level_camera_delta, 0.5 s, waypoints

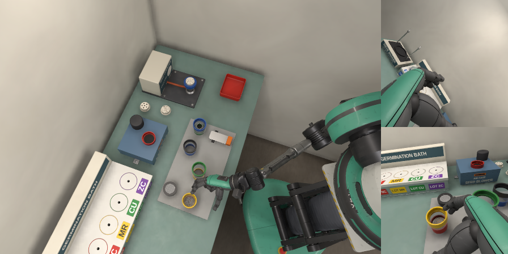R 51 1107 180, -42 74 -53, -78 0 62, 88, tips 15 -5 124, 24 98 125, 6 99 125, -10 40 66, -21 39 60. L 121 746 -61, -46 2 89, 88 -13 46, 96, tips 15 12 123, 21 -106 124, 4 -106 125, -13 -107 122, -28 -104 102. Camera 1199, 0 92 40, 100 0 0

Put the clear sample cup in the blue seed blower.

R469498498500534500501t500500500i500501501m500500500r500501500l500500500 L500500500500500500500
